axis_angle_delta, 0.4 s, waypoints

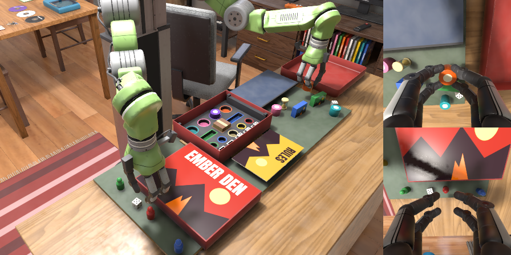R 523 -438 928, 0 0 -100, 100 -1 0, 26, tips 18 -21 146, 18 21 147, -18 21 147, -18 -21 147. L 508 348 885, 0 -1 -100, 11 99 -1, 11, tips 19 14 145, 18 -13 145, -18 -14 145, -18 16 146. Base. Camera 969 -731 1546, -55 54 -63, 70 71 0

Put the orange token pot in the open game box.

right position: 0.0 0.0 0.0; gripper: 2.6; thumb: 0.0 0.0 0.0; index: 0.0 0.0 0.0; middle: 0.0 0.0 0.0; ring: 0.0 0.0 0.0
left position: -2.4 -9.2 3.7; rotation: -0.11 0.05 -0.99 25.7; gripper: 0.0; thumb: 0.0 -0.5 -0.2; index: 0.0 0.9 -0.3; middle: 0.0 0.9 -0.3; ring: 0.0 -1.0 -0.3
base: 0.0 0.0 0.0
